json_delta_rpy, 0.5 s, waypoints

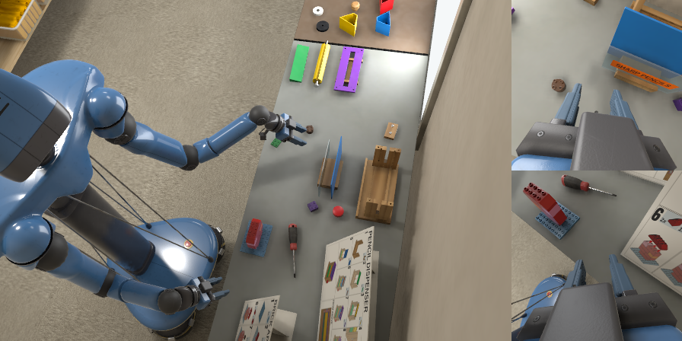R 488 -81 117, 41 54 -73, 80 -60 0, 42. L 556 575 108, 64 22 -74, 34 -94 0, 50. Base. Camera 937 -318 1779, -27 37 -89, 92 36 -13

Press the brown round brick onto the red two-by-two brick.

{"right": {"position": {"x": 0.2, "y": 0.4, "z": 0.0}, "rotation": {"roll": -0.1, "pitch": 0.0, "yaw": 0.1}}, "left": {"position": {"x": -18.9, "y": 86.1, "z": -44.1}, "rotation": {"roll": 0.1, "pitch": -0.2, "yaw": 4.8}}}
